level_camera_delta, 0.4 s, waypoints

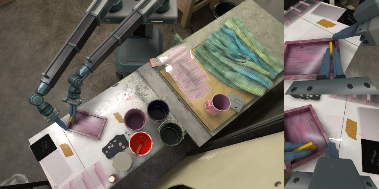R -467 1118 222, 47 73 -50, -73 0 -69, 0. L -430 1101 280, -21 66 -72, -96 0 27, 6. Camera 1153, -1 93 36, 100 1 0

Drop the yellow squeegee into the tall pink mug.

R500502500501500501501 L629433530463487509494
